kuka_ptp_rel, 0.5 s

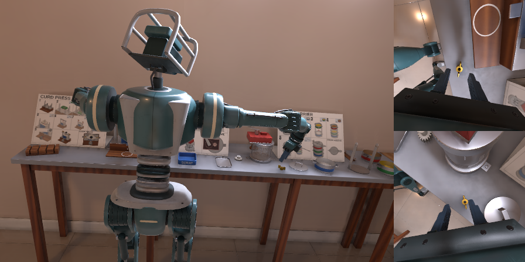R joints 55 89 -77 58 -60 71 -88, 342 -658 76, 18 25 -95, 76 -65 -2, 43. L joints 84 35 -108 121 -106 75 158, 340 102 54, 1 0 -100, 93 -36 1, 42. Torso joints 404. Base. Camera -962 -107 690, 94 -5 -35, -2 -100 8

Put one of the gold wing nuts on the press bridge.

R: PTP_REL {A1 -1.54, A2 -2.30, A3 -0.85, A4 -3.24, A5 1.63, A6 -1.44, A7 -2.18}
L: PTP_REL {A1 0.00, A2 -0.06, A3 0.01, A4 -0.05, A5 0.02, A6 0.02, A7 0.01}
